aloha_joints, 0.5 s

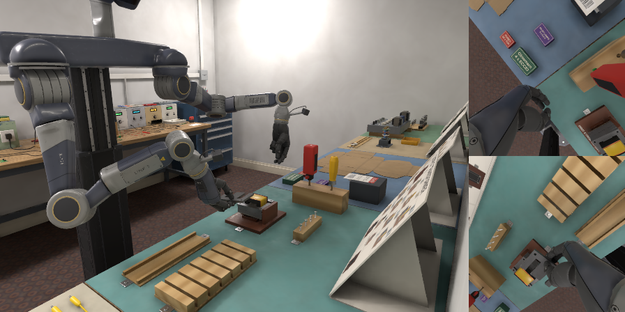R joints 3 24 -52 99 31 -80 141, 386 150 130, 5 94 -34, 20 -35 -92, 0, tips 20 62 114, 22 73 126, 4 73 126, -9 33 68, -20 34 62. L joints 95 71 -78 74 81 -100 68, 334 510 162, 0 -77 -64, 0 -64 77, 9, tips 18 -56 117, 21 -80 126, 4 -80 125, -9 -33 67, -20 -34 62. Torso joints 629. Base. Camera 934 -541 479, -59 77 -25, 79 61 -2
[1.654, 1.240, -1.368, 1.288, 1.409, -1.750, 1.180, 0.10, 0.018, -0.056, 0.117, 0.021, -0.080, 0.126, 0.004, -0.080, 0.125, -0.009, -0.033, 0.067, -0.020, -0.034, 0.062, 0.045, 0.412, -0.906, 1.729, 0.533, -1.396, 2.468, 0.00, 0.020, 0.062, 0.114, 0.022, 0.073, 0.126, 0.004, 0.073, 0.126, -0.009, 0.033, 0.068, -0.020, 0.034, 0.062, 0.629, 0.000, 0.000, 0.000]

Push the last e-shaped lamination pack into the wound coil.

[1.655, 1.240, -1.368, 1.289, 1.409, -1.750, 1.180, 0.09, 0.018, -0.055, 0.117, 0.020, -0.081, 0.126, 0.004, -0.080, 0.125, -0.010, -0.033, 0.067, -0.018, -0.034, 0.062, 0.009, 0.362, -0.912, 1.634, 0.486, -1.262, 2.469, 0.00, 0.022, 0.076, 0.103, 0.021, 0.059, 0.124, 0.005, 0.066, 0.124, -0.009, 0.033, 0.067, -0.019, 0.034, 0.063, 0.629, 0.000, 0.000, 0.000]
